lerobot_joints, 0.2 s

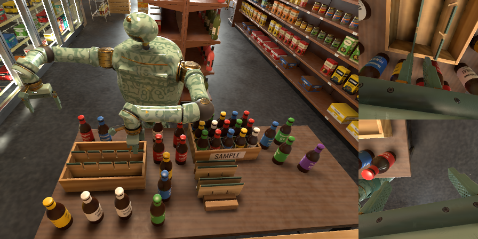R joints 110 72 -88 107 141 -125 50, 444 -384 269, 0 1 -100, 50 -87 -1, 110. L joints 99 28 -89 98 126 -111 35, 492 100 194, 1 0 -100, -95 -33 -1, 20. Torso joints 296. Base. Camera 1008 396 898, -73 -15 -66, -26 96 6
{"right_j1.pos": 109.8, "right_j2.pos": 71.8, "right_j3.pos": -87.8, "right_j4.pos": 107.1, "right_j5.pos": 141.5, "right_j6.pos": -125.1, "right_j7.pos": 50.1, "right_grip.pos": 100, "left_j1.pos": 99.5, "left_j2.pos": 27.6, "left_j3.pos": -89.3, "left_j4.pos": 97.9, "left_j5.pos": 126.2, "left_j6.pos": -110.8, "left_j7.pos": 35.3, "left_grip.pos": 18, "t1.pos": 296.1, "forward.pos": 0.0, "left.pos": 0.0, "turn_left.pos": 0.0}

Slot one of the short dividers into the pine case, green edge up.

{"right_j1.pos": 109.8, "right_j2.pos": 71.8, "right_j3.pos": -87.8, "right_j4.pos": 107.1, "right_j5.pos": 141.5, "right_j6.pos": -125.2, "right_j7.pos": 50.2, "right_grip.pos": 100, "left_j1.pos": 100.6, "left_j2.pos": 35.7, "left_j3.pos": -88.2, "left_j4.pos": 100.8, "left_j5.pos": 129.1, "left_j6.pos": -113.5, "left_j7.pos": 31.8, "left_grip.pos": 18, "t1.pos": 295.9, "forward.pos": 0.0, "left.pos": 0.1, "turn_left.pos": 0.0}
